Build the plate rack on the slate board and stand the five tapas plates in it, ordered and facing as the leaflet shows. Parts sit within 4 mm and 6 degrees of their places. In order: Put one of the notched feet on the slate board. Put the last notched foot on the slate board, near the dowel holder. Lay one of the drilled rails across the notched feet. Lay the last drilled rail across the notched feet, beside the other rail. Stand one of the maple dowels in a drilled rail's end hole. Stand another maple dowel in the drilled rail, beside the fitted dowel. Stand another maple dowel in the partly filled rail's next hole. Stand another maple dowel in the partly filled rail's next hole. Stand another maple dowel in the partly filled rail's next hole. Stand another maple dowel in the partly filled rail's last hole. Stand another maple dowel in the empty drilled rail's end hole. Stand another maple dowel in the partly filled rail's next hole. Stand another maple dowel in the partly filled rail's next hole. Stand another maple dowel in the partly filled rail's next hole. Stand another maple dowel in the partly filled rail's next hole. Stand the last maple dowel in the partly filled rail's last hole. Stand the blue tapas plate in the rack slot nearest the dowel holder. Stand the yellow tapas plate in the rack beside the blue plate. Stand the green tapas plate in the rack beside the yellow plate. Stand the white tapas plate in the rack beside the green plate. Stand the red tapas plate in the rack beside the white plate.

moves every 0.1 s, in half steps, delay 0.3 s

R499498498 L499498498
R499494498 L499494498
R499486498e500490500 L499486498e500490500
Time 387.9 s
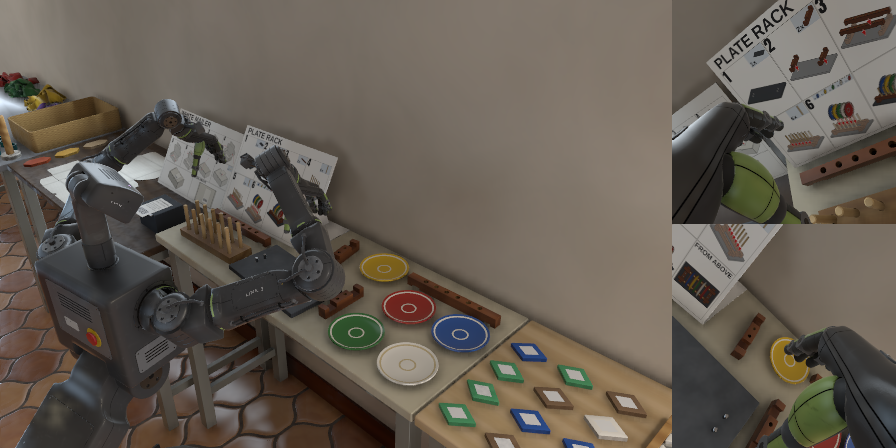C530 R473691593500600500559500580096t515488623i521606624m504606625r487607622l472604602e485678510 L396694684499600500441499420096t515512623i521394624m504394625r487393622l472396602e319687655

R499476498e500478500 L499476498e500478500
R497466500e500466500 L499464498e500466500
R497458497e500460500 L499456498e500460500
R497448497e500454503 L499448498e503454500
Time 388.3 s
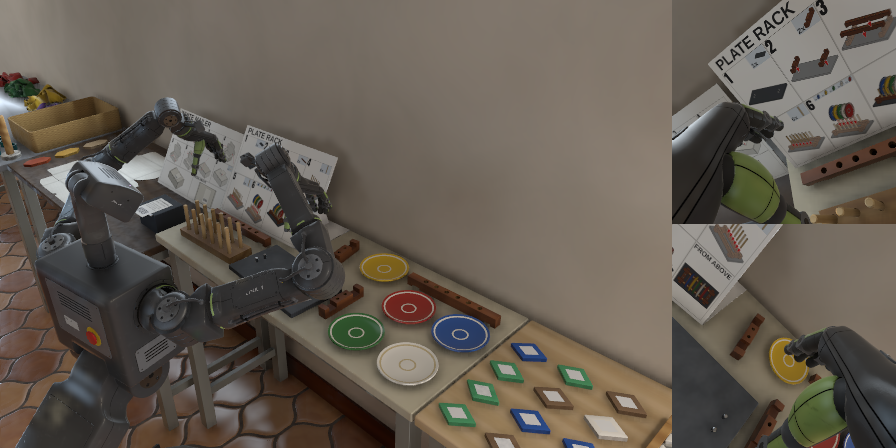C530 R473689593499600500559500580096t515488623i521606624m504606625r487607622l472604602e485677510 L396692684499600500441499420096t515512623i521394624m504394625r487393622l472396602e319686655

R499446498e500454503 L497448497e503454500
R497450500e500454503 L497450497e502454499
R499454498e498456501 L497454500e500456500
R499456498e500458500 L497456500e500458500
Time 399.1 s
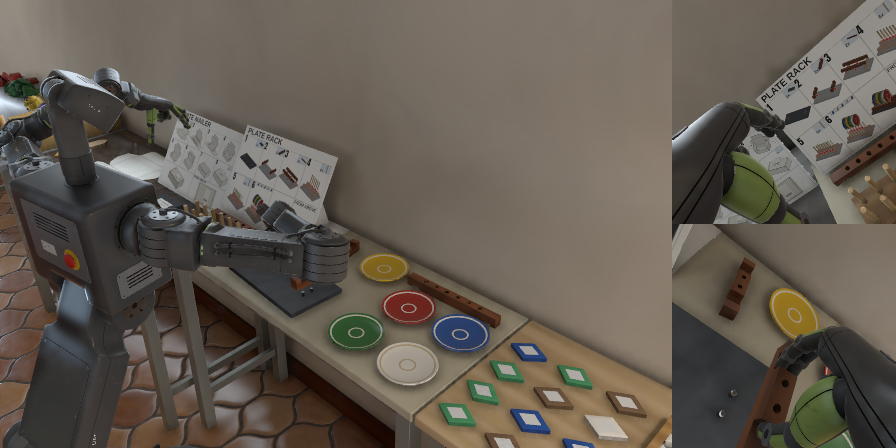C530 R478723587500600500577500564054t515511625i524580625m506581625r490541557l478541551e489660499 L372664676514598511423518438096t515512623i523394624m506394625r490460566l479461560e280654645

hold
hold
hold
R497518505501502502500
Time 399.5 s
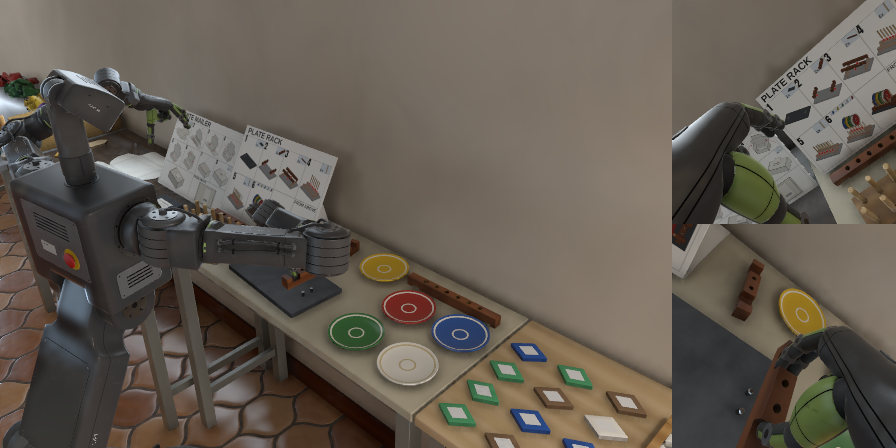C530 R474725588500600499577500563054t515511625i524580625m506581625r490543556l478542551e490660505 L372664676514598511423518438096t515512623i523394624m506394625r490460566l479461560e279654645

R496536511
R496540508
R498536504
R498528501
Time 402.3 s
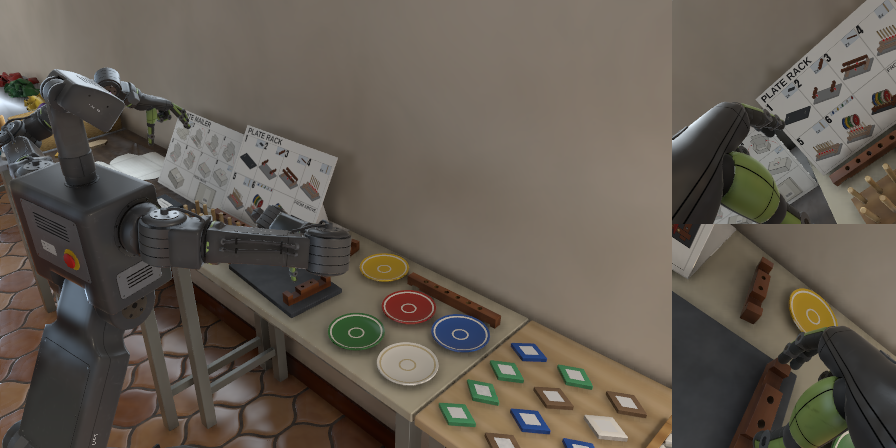C530 R475730594500600500577501564074t515503625i524590626m506592625r490542564l478540557e490663511 L372664676514598511423518438096t515512623i523394624m506394625r490460566l479461560e279654645

R541498591502486499500
R540508589502486499500r500500501l500499501
R539520585502486499500
R538528580502488499500
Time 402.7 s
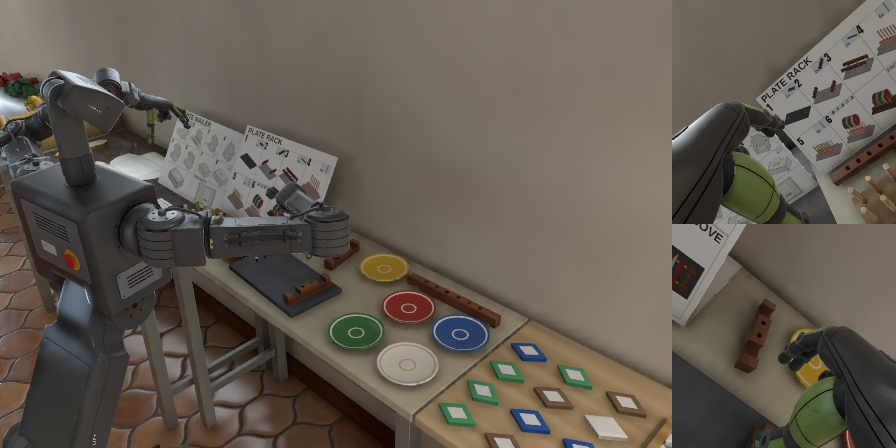C530 R484724613499600499570501571072t515503625i524590626m506590625r490540565l479540559e489660523 L372664677514598511423518438096t515512623i523394624m506394625r490460566l479461560e280654645

R530528561502490499500
R520522540504494499500
R510514518
R503504503502498499500
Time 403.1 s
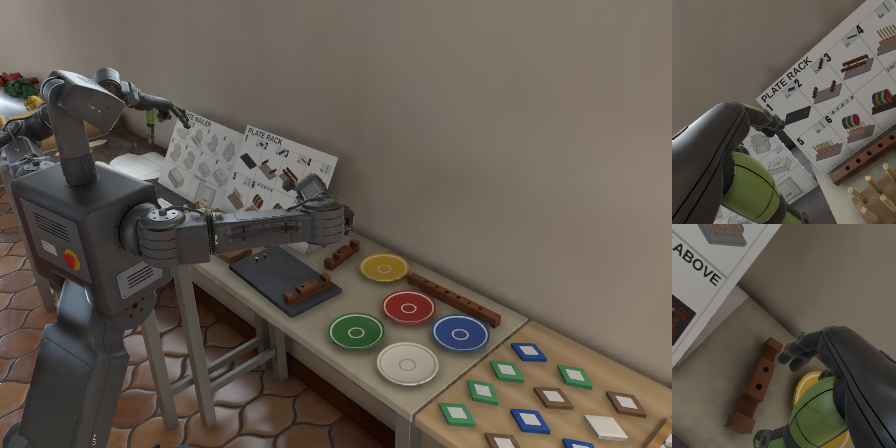C530 R493728632499600499562501578072t515503625i524590626m506590625r490540566l479539560e486662538 L372664676514598511423518438096t515512623i523394624m506394625r490460566l479461560e279654645

hold
hold
hold
hold
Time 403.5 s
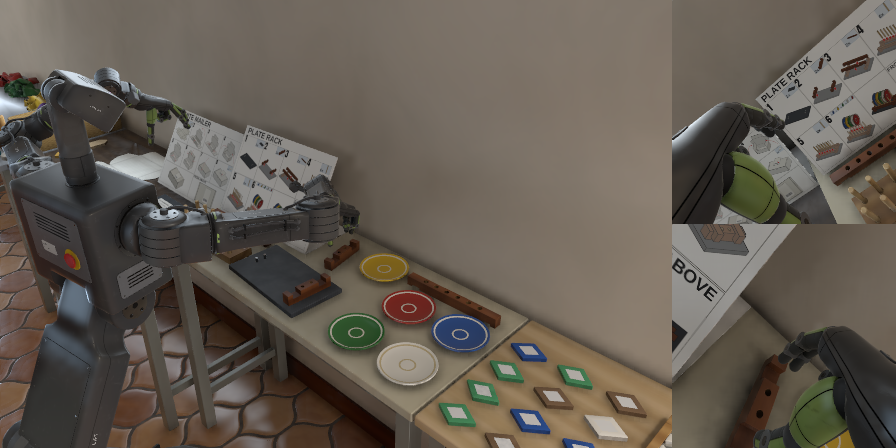C530 R496731638500600500560500580072t515503625i524590626m506590625r490540566l479539560e484664543 L372664676514598511423518438096t515512623i523394624m506394625r490460566l479461560e279654645

hold
R502500496
hold
hold
hold
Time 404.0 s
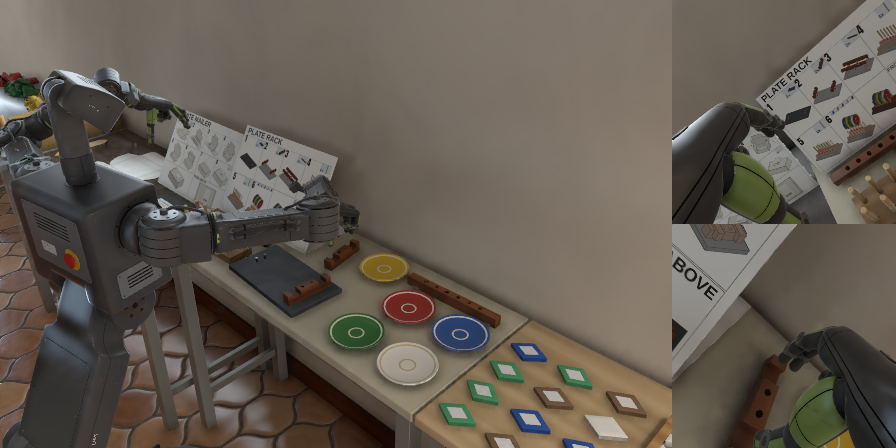C530 R496731638500600500560500580072t515503625i524590626m506590625r490540566l479539560e484664543 L372664676514598511423518438096t515512623i523394624m506394625r490460566l479461560e279654645

R502516496500502500500
R502534496
R501540494
R502536496
R500530497
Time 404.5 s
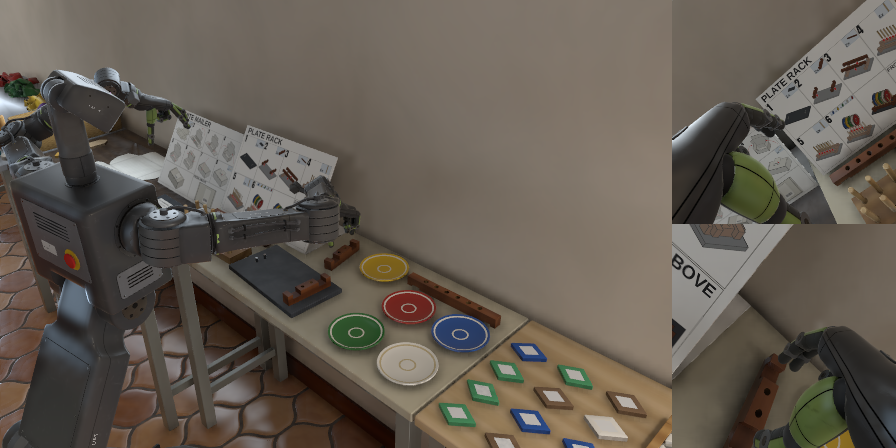C530 R496733637500600500560500580072t515503625i524590626m506590625r490540566l479539560e484665543 L372664676514598511423518438096t515512623i523394624m506394625r490460566l479461560e279654645

R500524497
R500512497
hold
hold
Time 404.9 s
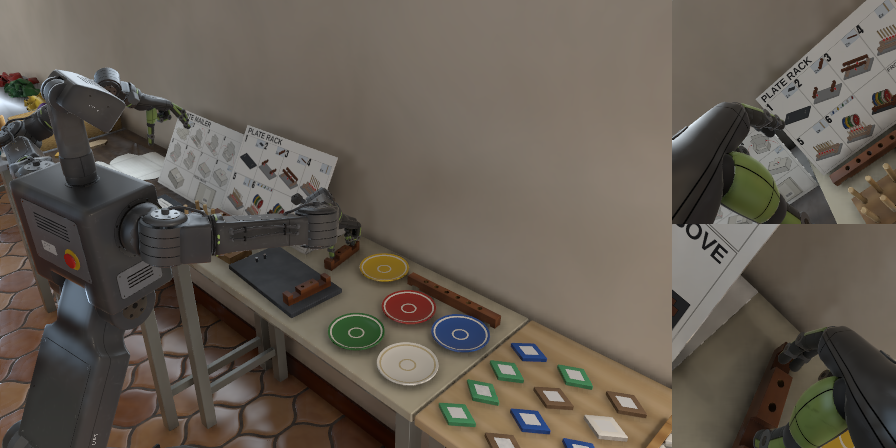C530 R496741637500600500560500580072t515503625i524590626m506590625r490540566l479539560e483669544 L372664676514598511423518438096t515512623i523394624m506394625r490460566l479461560e279654645

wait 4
Rt500504500i500496500m500495500
hold
R499500498t500504500i500496500m500495500
Rt500504500i500495500m500495500
Rt500504500m500495500
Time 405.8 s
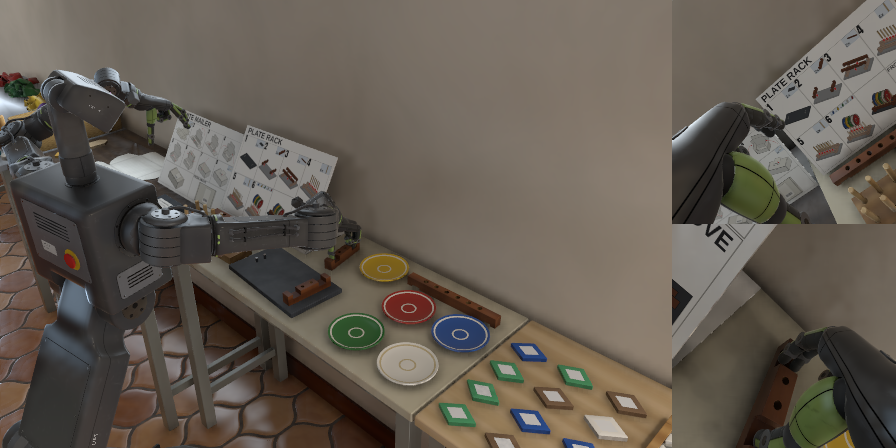C530 R497743637500600500560500580070t515504625i524589626m506589625r490540566l479539560e483670544 L372664676514598511423518438096t515512623i523394624m506394625r490460566l479461560e279654645

Rt500504500i500495500m500499500
Rt500504500i500495500m500502500
Rt500499500i500499500m500502500
Rt500504500i500498500m500497500r500500499l500500499
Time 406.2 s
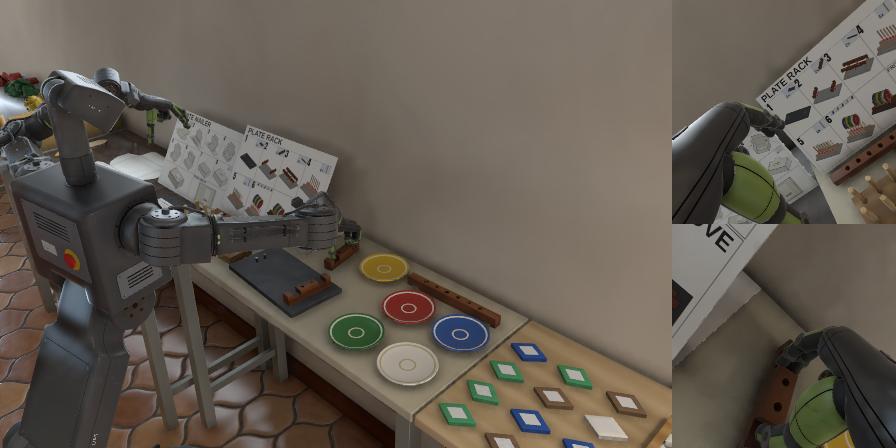C530 R496743637500600500560500580058t515509625i524583625m506583625r490540566l479539560e482670544 L372664676514598511423518438096t515512623i523394624m506394625r490460566l479461560e279654645

Rt500509499i500496499m500494499r500500497l501500498
Rt500513499i499494500m500492499l501500497
R500496497r500500497
Rt501513499i499492500m500492499r500500497l501500497
Rr500500497
R500494497r500500497l501501498
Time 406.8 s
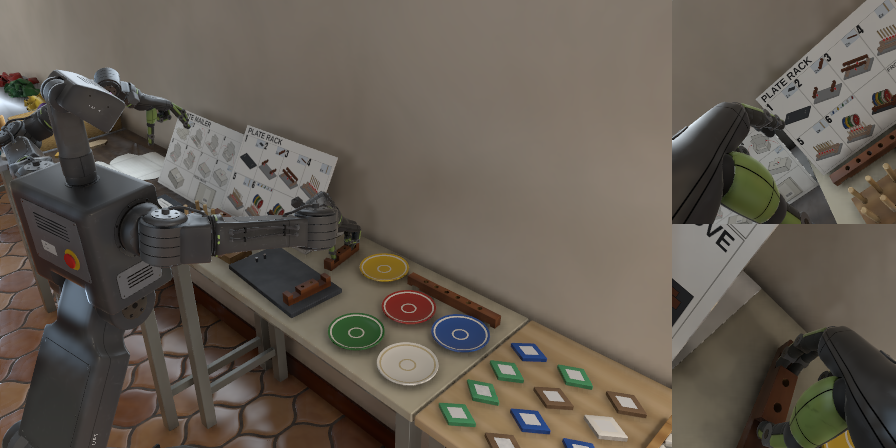C530 R496743637500600500560500580055t515512624i524582625m506582625r490540564l479539557e482670544 L372664676514598511423518438096t515512623i523394624m506394625r490460566l479461560e279654645

R499478496i500493499r500500497l500500498
R495458497
R483438496500502500500r500501497l500500498
R468426493500504500500
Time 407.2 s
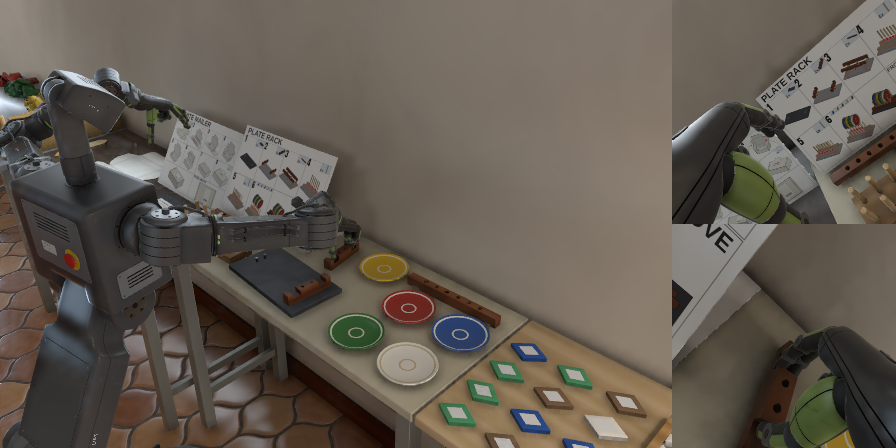C530 R496743637500600500560500580054t515511625i523581626m506581625r490540560l480539554e483670544 L372664676514598511423518438096t515512623i523394624m506394625r490460566l479461560e279654645

R454422491500506500500
R443424490500508500500r499501499l500501499
R433426491500508500500
R427432490498508501500e497462515
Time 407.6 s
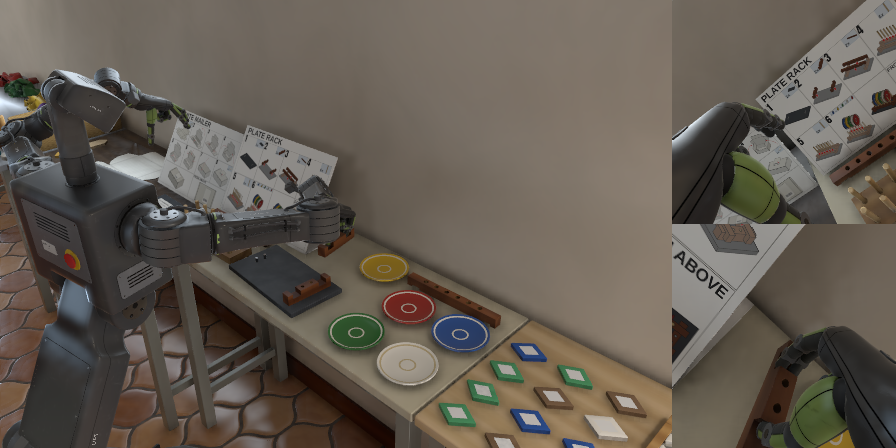C530 R492729636500600500562500578054t515511625i524581625m506581625r491541557l479539552e484664542 L372664676514598511423518438096t515512623i523394624m506394625r490460566l479461560e279654645

R420442488498510501500r500502499l500501499e491466523
R415454488498510501500e487474529
R409472487500510500500e484482534
R403490486500512500500
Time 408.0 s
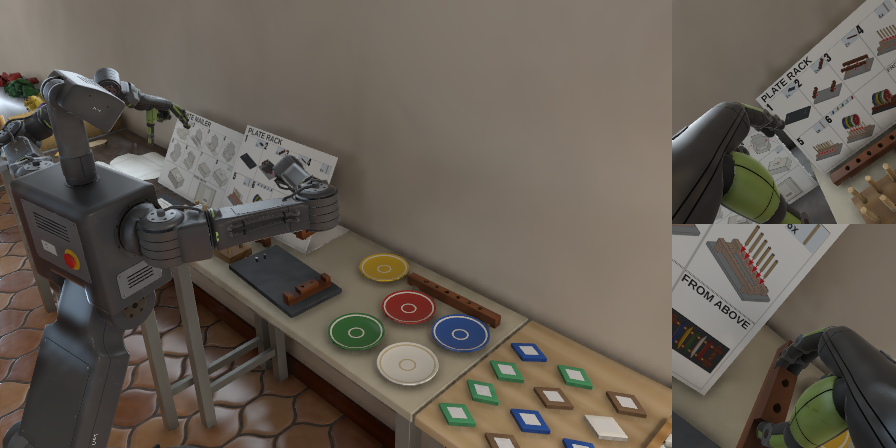C530 R477714635500600500567500574054t515511625i524581625m506581625r490542557l479540551e485657542 L372664676514598511423518438096t515512623i523394624m506394625r490460566l479461560e279654645

R406512487497512500500
R412528487498510501500
R420546488500510500500
R431556489500508500500
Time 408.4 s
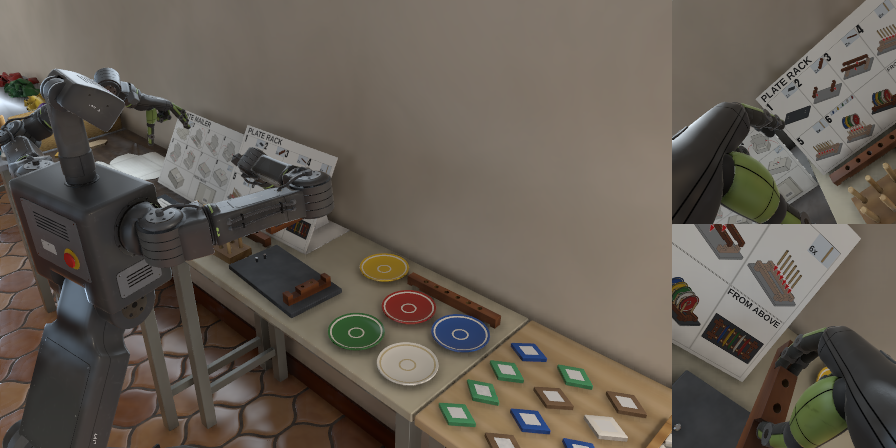C530 R457710633500600501573499568054t515511625i524581625m506581625r490543556l478541551e481652549 L372664676514598511423518438096t515512623i523394624m506394625r490460566l479461560e279654645

R458554493498504501500
R482546494498502501500
R495526497
hold
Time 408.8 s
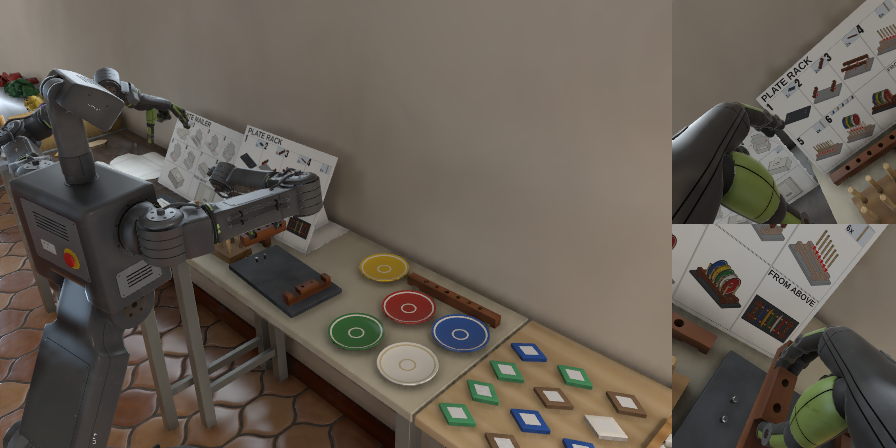C530 R440720632500600500577500563054t515511625i524581625m506581625r490543556l478541551e475657560 L372664677514598511423518438096t515512623i523394624m506394625r490460566l479461560e279654645

hold
hold
R495516504502500499500
R490532510
R491538508502498499500
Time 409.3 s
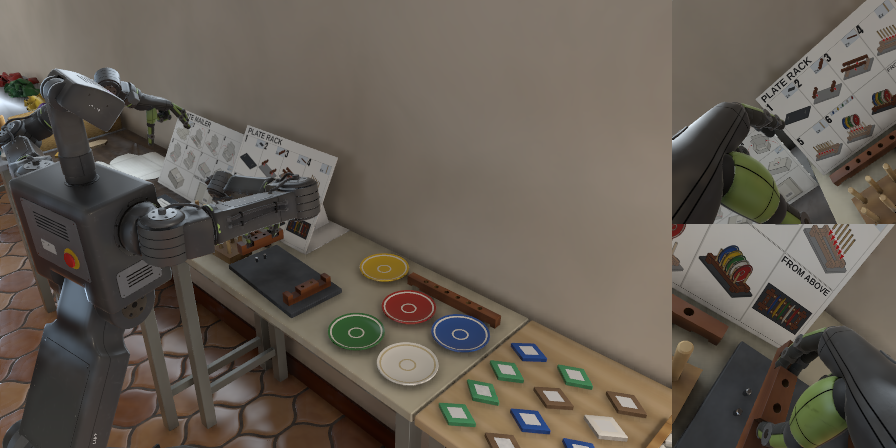C530 R439725631500600500578500563054t515511625i524581625m506581625r490543556l478541551e473661562 L372664676514598511423518438096t515512623i523394624m506394625r490460566l479461560e279654645

R494534505502498499500
R497528500
R500520497
R500516497
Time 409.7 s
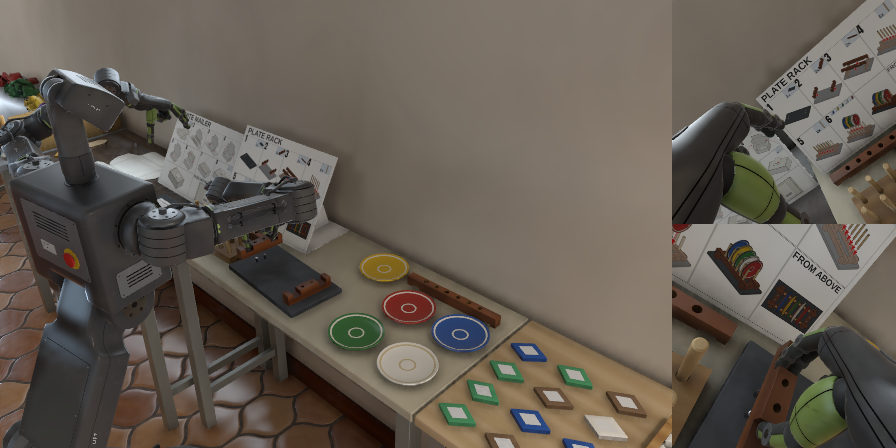C530 R438731633501600500577499563054t515511625i524581625m506581625r490543556l478541551e471664564 L372664677514598511423518438096t515512623i523394624m506394625r490460566l479461560e279654645

R500514497
R500514497
R500512497
R500506497
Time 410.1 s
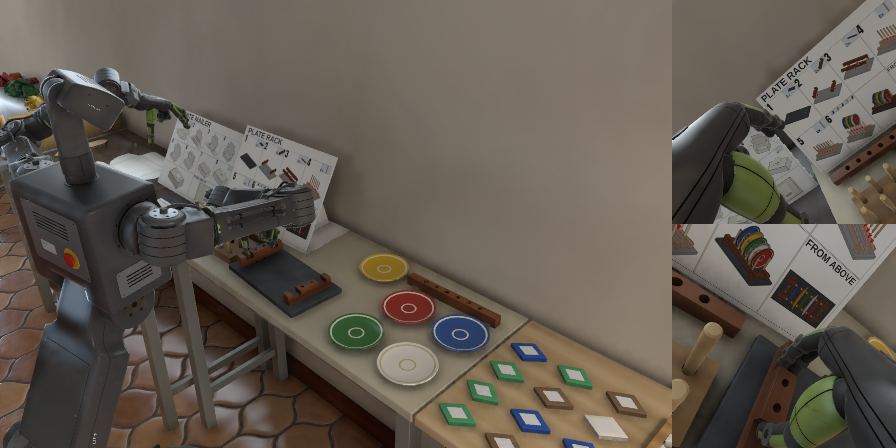C530 R437737634501600500577499563054t515511625i524581625m506581625r490543556l478541551e470668564 L372664676514598511423518438096t515512623i523394624m506394625r490460566l479461560e279654645

hold
hold
Rt500507500i500497500m500497500
R500498497t499500500i500499500m500499500
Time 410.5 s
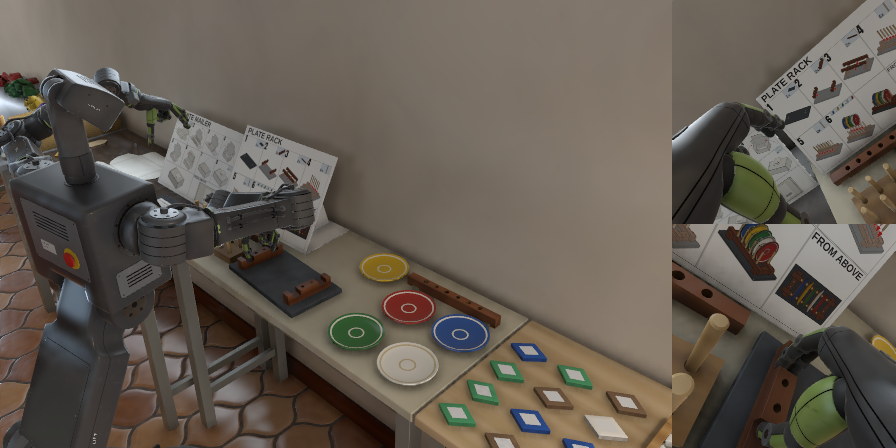C530 R437739634501600500577499564054t515511625i524581625m506581625r490543556l478541551e470669565 L372664676514598511423518438096t515512623i523394624m506394625r490460566l479461560e279654645

Rt500498500i500502500m500502500
Rt500496500i500504500m500504500
Rt500492500i500510500m500509500r500499502l500499501
R500496497t500492500i500508500r500497504l500498505
R500480497t500495500m500506500r500499505
R505462496t500499500m500504500r500499503
R522454492500498500500t500501500m500501500r500500502l501500502
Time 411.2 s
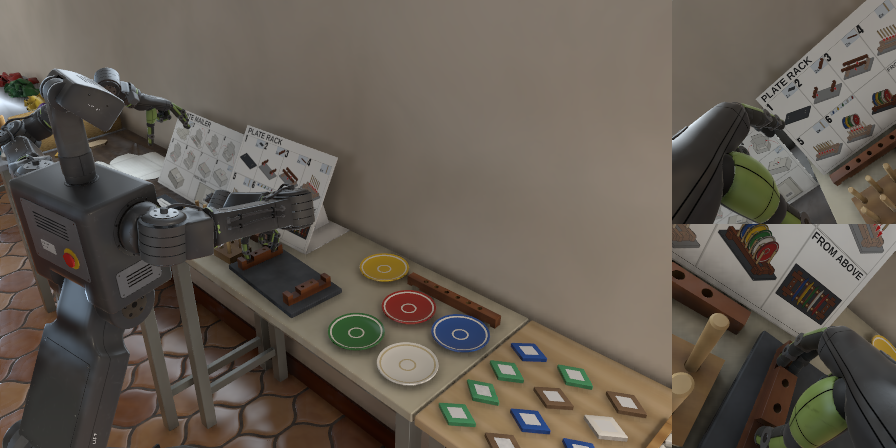C530 R437739634501600500577499564068t515505625i524588626m506587625r490542557l478541551e470669565 L372664676514598511423518438096t515512623i523394624m506394625r490460566l479461560e279654645

R541454487500496500500m500499500r500500502l501500502
R566462479500494500500t500501500r500500502
R586472476500490500500r500500502l500500502
R593476475501490502500r500500502l500500502
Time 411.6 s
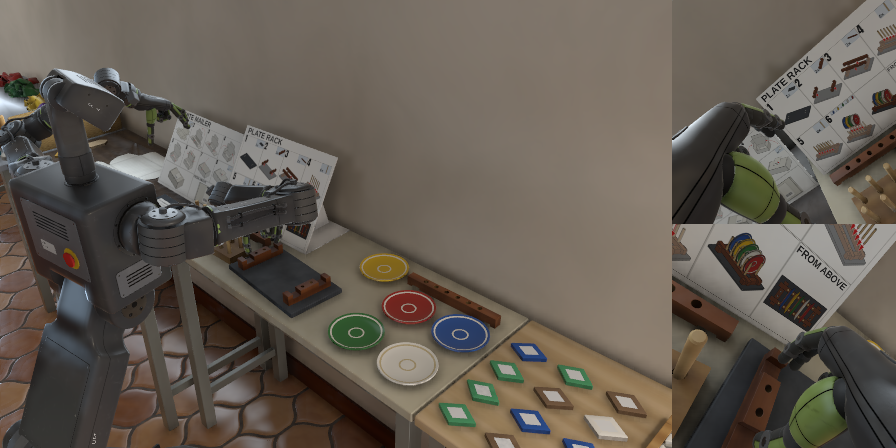C530 R440732633501600500577499564074t515502625i524591626m506592625r490541561l478539556e472665563 L372664677514598511423518438096t515512623i523394624m506394625r490460566l479461560e279654645

R592476473501490502500r500500502
R591476475500490500500r500500502
R585478477500492500500
R567482481500494500500r500499501
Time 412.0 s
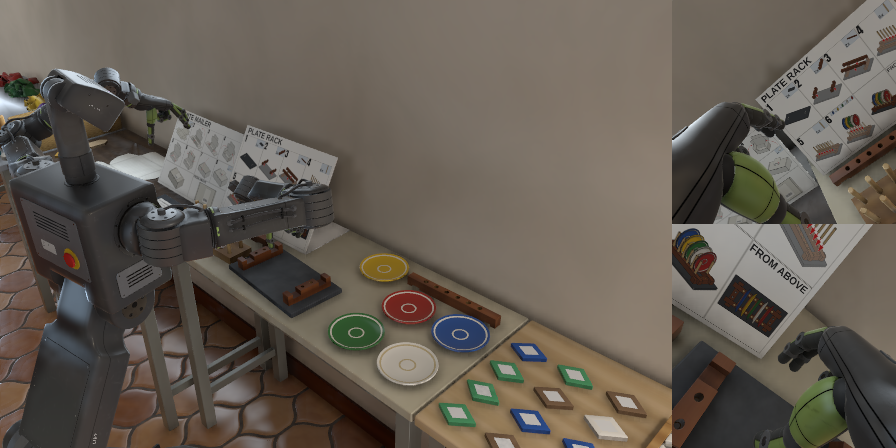C530 R459726628501600501572499569073t515503625i524591626m506590625r490541564l478539559e481660550 L372664676514598511423518438096t515512623i523394624m506394625r490460566l479461560e279654645

R545486486500496500500l500500501
R522492492
hold
hold
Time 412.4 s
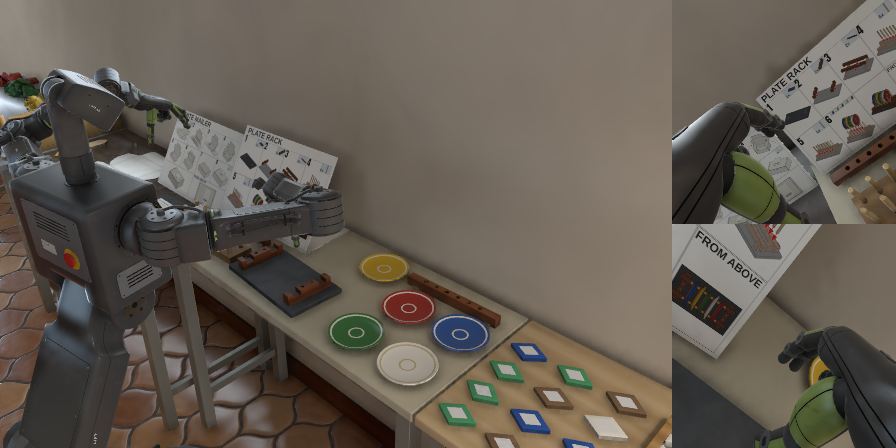C530 R475722624501600500568499573073t515503625i524591626m506590625r490540566l478539559e487656536 L372664676514598511423518438096t515512623i523394624m506394625r490460566l479461560e279654645

R499498498500500500500
hold
hold
B505493494
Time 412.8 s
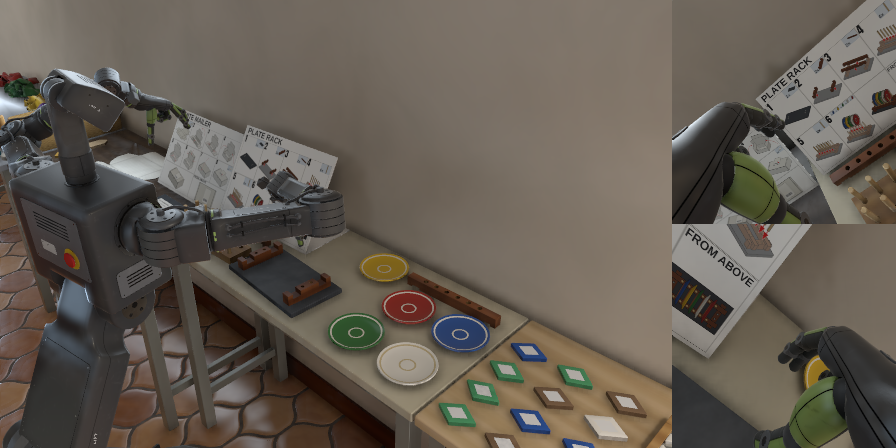C530 R477722623501600500568499574073t515503625i524591626m506590625r490540566l478539560e487656534 L372664677514598511423518438096t515512623i523394624m506394625r490460566l479461560e279654645

B514482485
B523469476
B529460468
B532455464
B532454464
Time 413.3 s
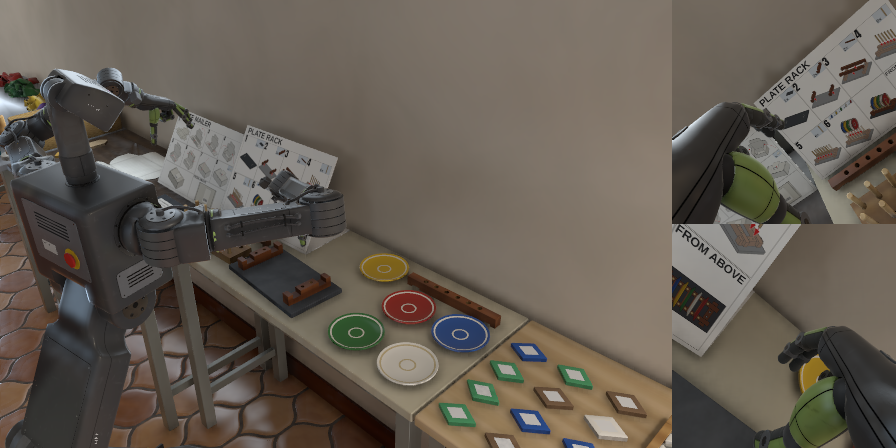C530 R481721621501600500569499572073t515503625i524591626m506590625r490540566l478539560e491656532 L377663676515598511422518440096t515512623i523394624m506394625r490460566l479461560e286654646

B529458467
B524467473
B516479482
B506491493
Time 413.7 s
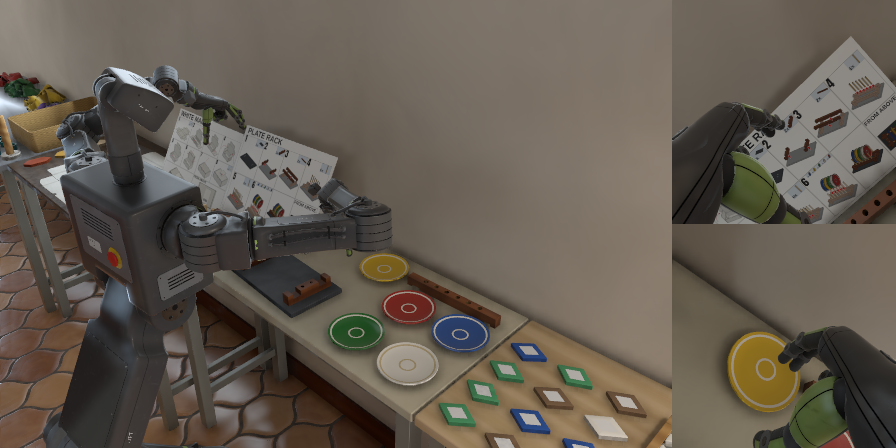C530 R515723607500600500576500565073t515503625i524591626m506590625r490540566l478539560e513656517 L418664673514599509416517448096t515512623i523394624m506394625r490460566l479461560e321654653

hold
hold
R499498498
hold
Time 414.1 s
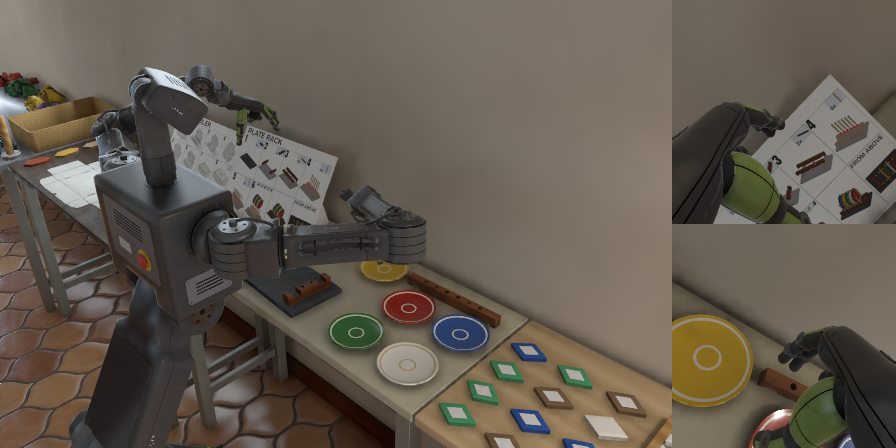C530 R531722598500600500580500560073t515503625i524591626m506590625r490540566l478539560e524656509 L438664669515599509413517453096t515512623i523394624m506394625r490460566l479461560e338654654

hold
hold
hold
hold
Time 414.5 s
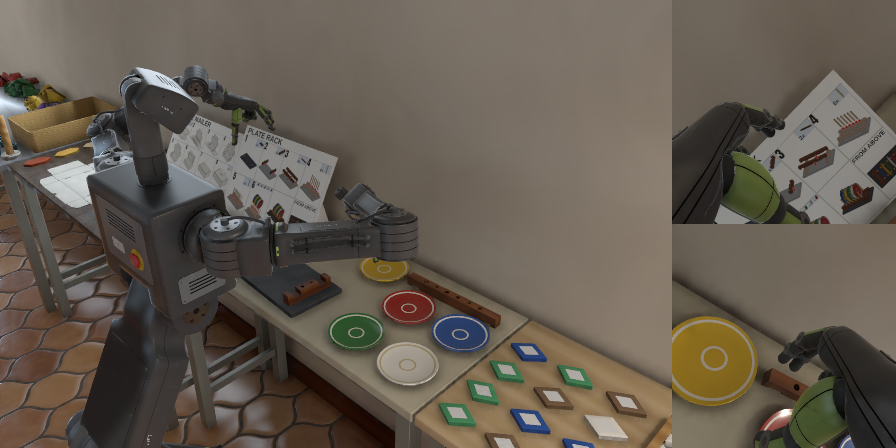C530 R528721599501600500579499561073t515503625i524591626m506590625r490540566l478539560e524656509 L435664670516598508414518452096t515512623i523394624m506394625r490460566l479461560e338654654

hold
R520504489500498500500t500505500i500495500m500495500
R543512477500496500500t500510500
R567520465500494500500t500504500m500495500
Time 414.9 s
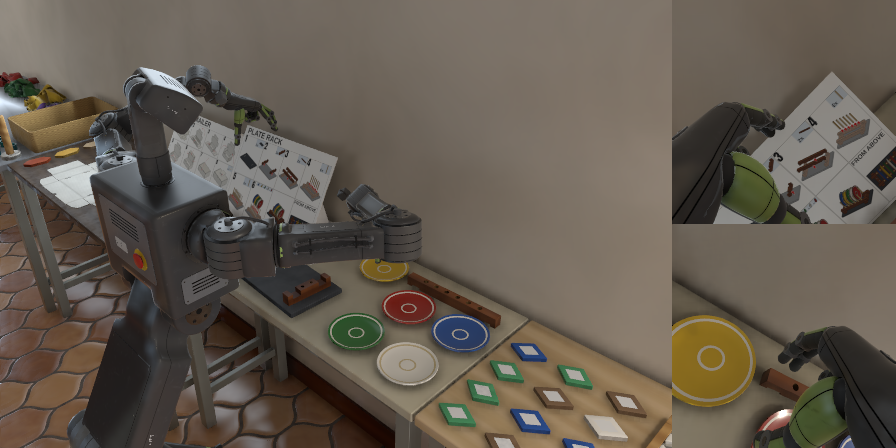C530 R529722598501600500580500561073t515503625i524591626m506590625r490540566l478539560e524656509 L436664669515598509414518453096t515512623i523394624m506394625r490460566l479461560e339654654

R579522461501490502500t500503500i500495500m500495500
R585524456501490502500t500499500i499500500m500499500
R587522457502492499500t500505500i500498500m500498500r500500499l501500499
R585522458502492499500t500503500i500498500m500498500r500500501l501500500
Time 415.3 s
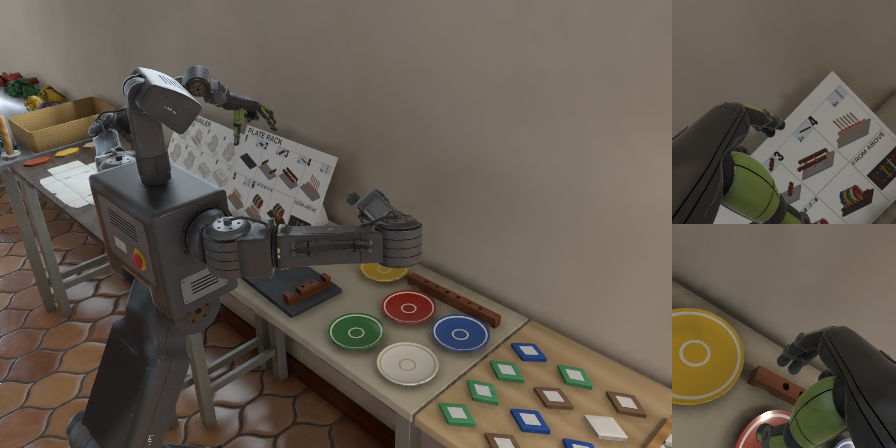C530 R538724594501600500578500563061t515510625i524586625m506585625r490540566l478539560e524657504 L436664669515598508414518453096t515512623i523394624m506394625r490460566l479461560e339654654

R579522461500490500500r500501500
R564518468i500498500r500500501
R543510477502496499500t500504500i500498500m500498500r500500499l500500499
R521504488t500500499i500499500m500500499r500499500l499500500
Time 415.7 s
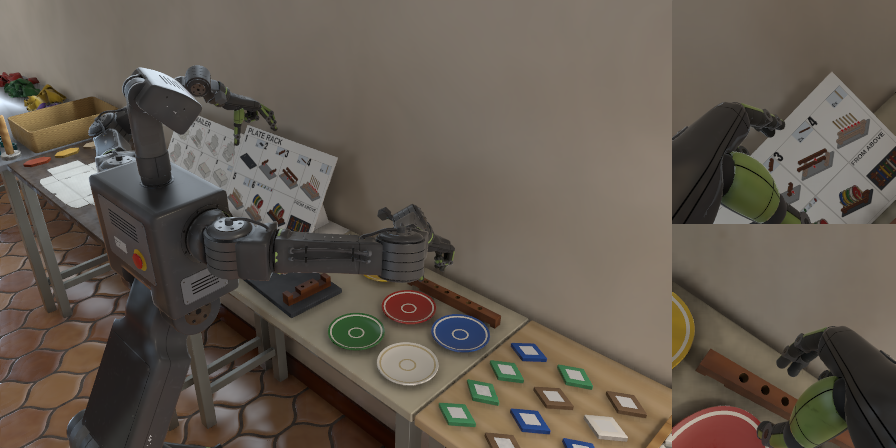C530 R556730585500600500573500568056t515512625i524583626m506582625r490540566l479539559e524659496 L436664669515598509414518453096t515512623i523394624m506394625r490460566l479461560e339654654

Rt500499500m500501500l499500500
Rm500501500l500500501
Rr500501500l501500500
hold
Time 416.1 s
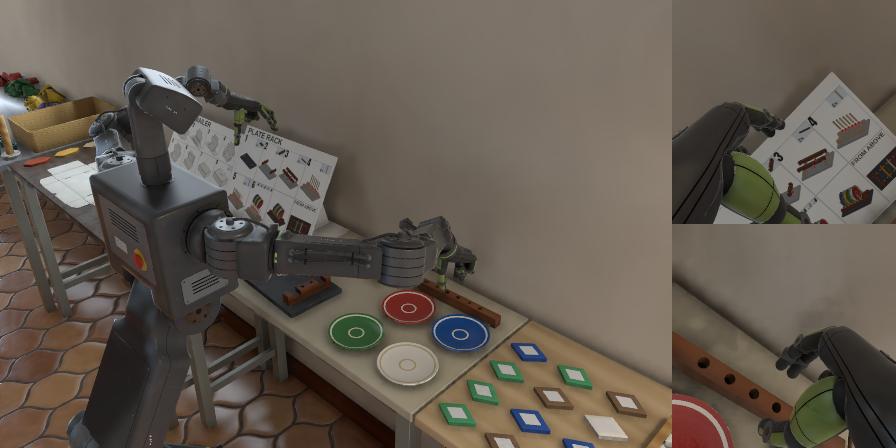C530 R567733580500600500571500571051t515514624i524581626m506580625r490540566l479539559e524660494 L436664669515598509414518453096t515512623i523394624m506394625r490460566l479461560e339654654

hold
hold
R497498500
hold
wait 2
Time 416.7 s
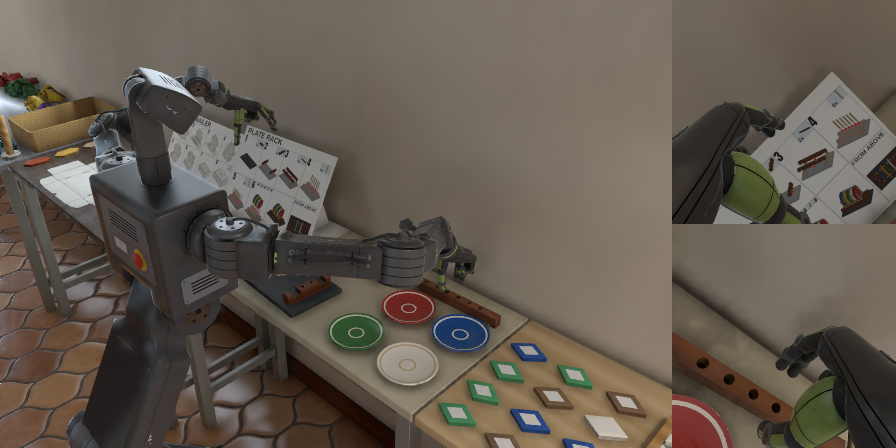C530 R567733580500600500571500571054t515512625i524581626m506582625r490540566l479539560e524660494 L436664669515598509414518453096t515512623i523394624m506394625r490460566l479461560e339654654

R500510497t500505500i500495500m500495500
R502524496500502500500
R501530494500504500500t500505500i500495500m500495500
R499528496t500504500i500495500m500495500
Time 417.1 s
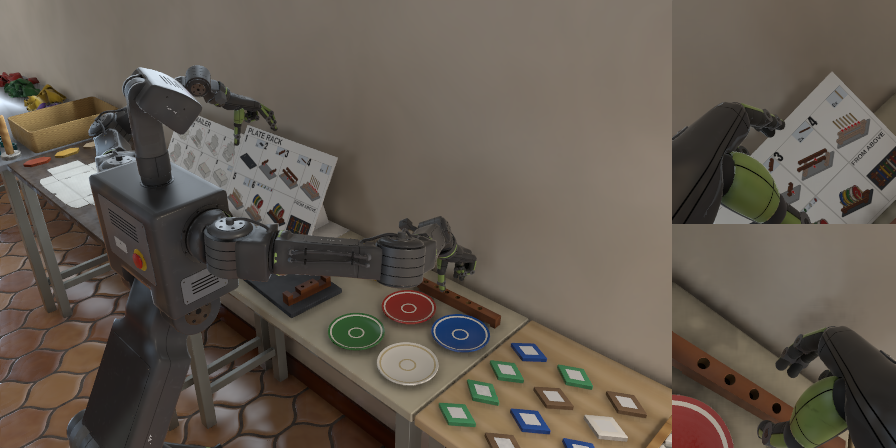C530 R567733580500600500571500571054t515512625i524581626m506581625r490540566l479539560e524660494 L436664669515598509414518453096t515512623i523394624m506394625r490460566l479461560e339654654

R500524497500502500500t500504500i500495500m500495500
R500522497t500504500i500494500m500495500
R499520498t500505500i500494500m500495500
R499516498t500505500i500494500m500495500
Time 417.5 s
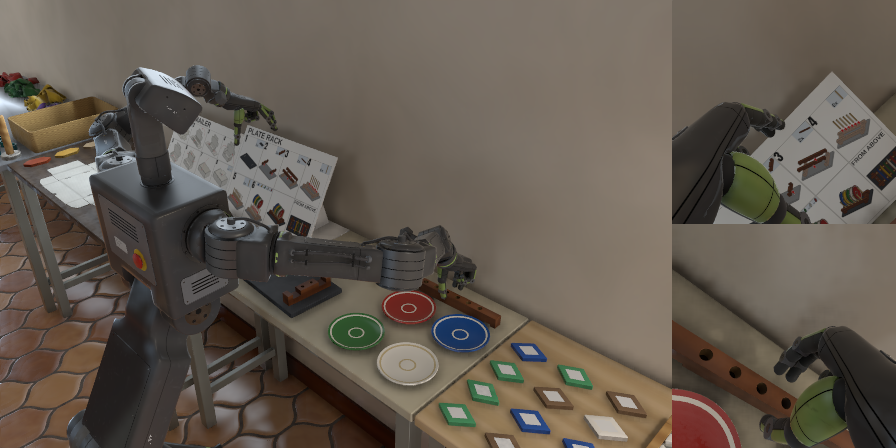C530 R567740579500600500572500570041t515518625i524574626m506574625r490540566l479539560e523663495 L436664669515598509414518453096t515512623i523394624m506394625r490460566l479461560e339654654

R499508498t500505500i500494500m500495500
R499502498t500505500i500497500m500495500
Rt500505500i500500499m500495500
Rt500506500i500501500m500495500
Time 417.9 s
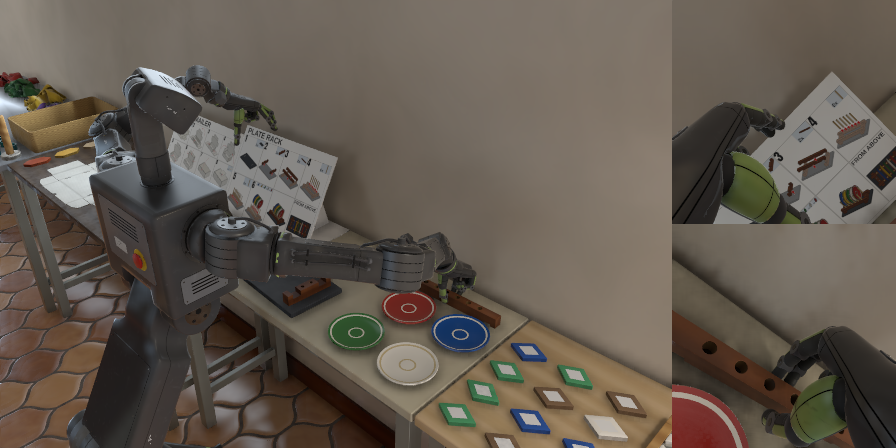C530 R567744579500600500572500569028t515524625i524567626m506568625r490540566l479539560e523665496 L436664669515598509414518453096t515512623i523394624m506394625r490460566l479461560e339654654

Rt500502500i500499500m500499500
Rt500506498i500496499m500497498r500500499l500500499
Rt501511496i499493498m500495497r500500497l500500497
Rt501513496i499493498m500493497
R499494498r500500497l501500497
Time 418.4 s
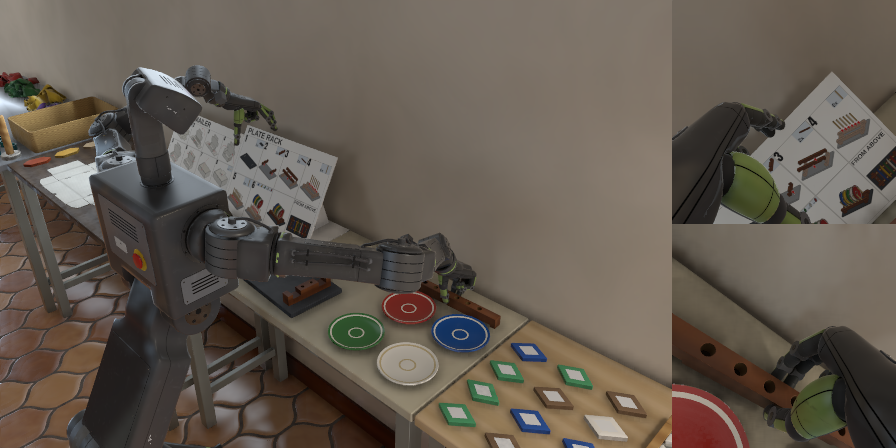C530 R567744579500600500572500569022t515528625i524565626m506564626r490540566l479539560e523665497 L436664669515598509414518453096t515512623i523394624m506394625r490460566l479461560e339654654

Rr500500497l501501498
R499492498l501501498
R496476498r500500497l500500498e502484499
R488456502
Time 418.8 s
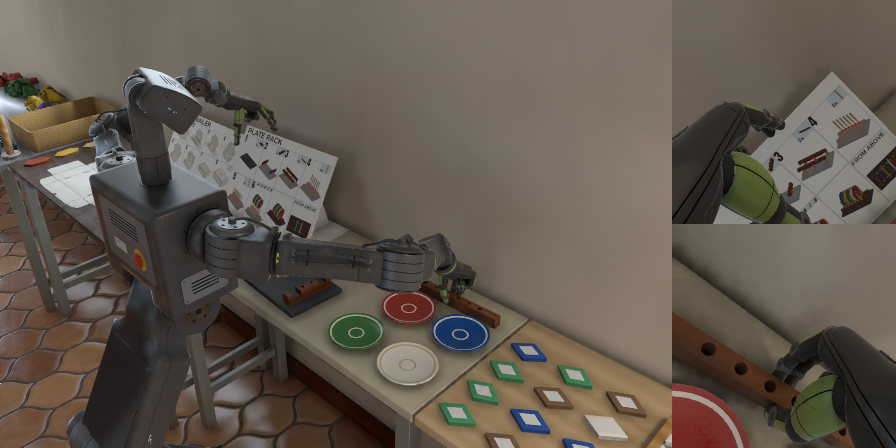C530 R567744579500600500572500569019t516529624i524563625m506564625r490540563l479539557e523665497 L436664669515598509414518453096t515512623i523394624m506394625r490460566l479461560e339654654

R461444512r500500497l500500498
R431444520500502500500
R412450528
R405458532500502500500r499501499l500501499
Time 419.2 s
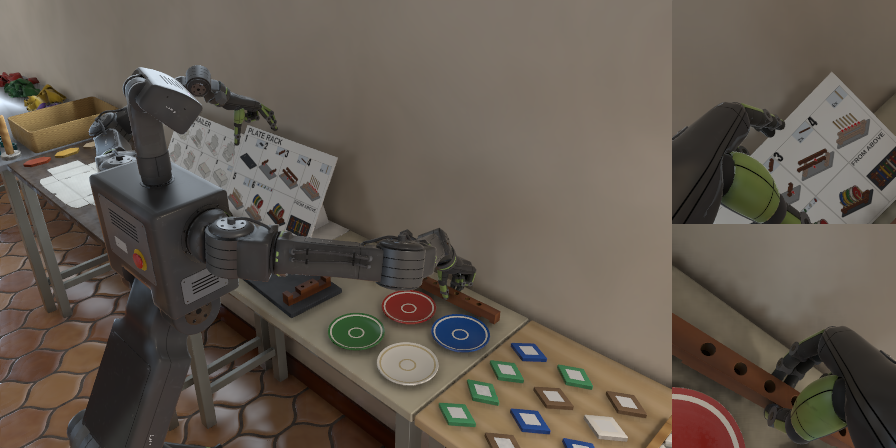C530 R566740580500600500572500569019t515529624i524563625m506563625r491540560l479540554e524662496 L436664669515598509414518453096t515512623i523394624m506394625r490460566l479461560e339654654

R401462535
R401464535498502501500
R400468533498502501500r500501499l500501499
R399470534500502500500e501486551
